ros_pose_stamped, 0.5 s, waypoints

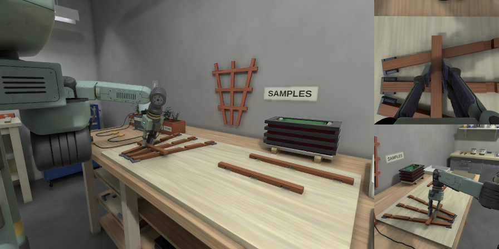R 604 240 59, -1 44 -90, 100 1 -1, 21. Base. Camera 144 -514 311, 68 70 -19, 71 -70 -2
pose: {position: {x: 0.6040, y: 0.2397, z: 0.0587}, orientation: {x: -0.685, y: -0.693, z: -0.156, w: 0.162}}
gripper: {position: 0.0210}
base: {forward: 0.0000, left: 0.0000, turn_left: 0.000}

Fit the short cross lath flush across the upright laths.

pose: {position: {x: 0.6042, y: 0.2395, z: 0.0334}, orientation: {x: -0.689, y: -0.690, z: -0.159, w: 0.157}}
gripper: {position: 0.0002}
base: {forward: -0.0005, left: -0.0004, turn_left: 0.000}
